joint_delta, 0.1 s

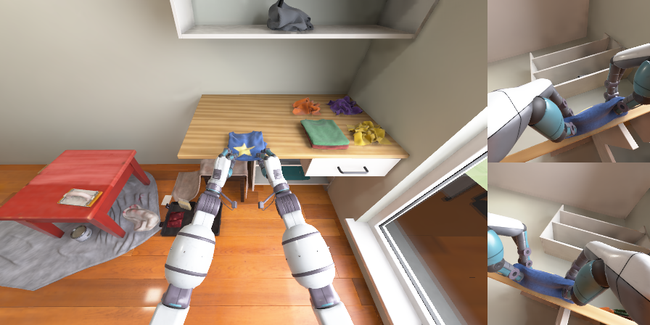R joints 31 8 -12 103 -8 9 24, 774 -76 823, 89 34 -29, 31 0 95, 3, tips 20 41 154, 27 64 155, 6 65 156. L joints 30 3 -12 102 -20 9 31, 777 49 819, 90 -33 -30, -32 0 -95, 3, tips 22 -41 154, 31 -64 155, 6 -65 155. Torso joints 399. Base. Head 0 46. Camera 229 0 1350, 69 0 -72, 0 -100 0

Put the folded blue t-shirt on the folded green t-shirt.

R507515492533507448511497t505533487i501480491m501488494 L509522484536510437514497t503466487i498522490m501510495 B500500500 E500500
